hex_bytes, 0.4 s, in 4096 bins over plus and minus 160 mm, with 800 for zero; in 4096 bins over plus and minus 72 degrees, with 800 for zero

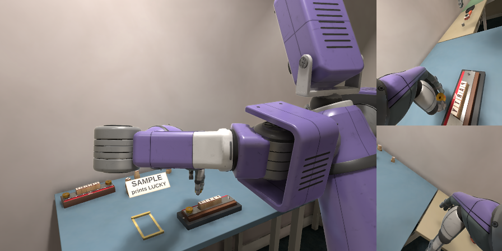R 457 376 1091, 0 100 0, -49 0 87, 96, tips 15 -12 123, 21 106 124, 4 106 125, -13 107 122. L 30 470 837, 0 100 -1, -15 -1 -99, 17, tips 15 -30 124, 24 -61 125, 6 -63 125, -10 -43 56. Base. Camera 561, 0 27 96, 100 1 0

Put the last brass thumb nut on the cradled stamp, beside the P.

800800800800800800000800800800800800800800800800800800800A8D7837FA8007FF41BFA0800800800800800800800800800800800800800800800
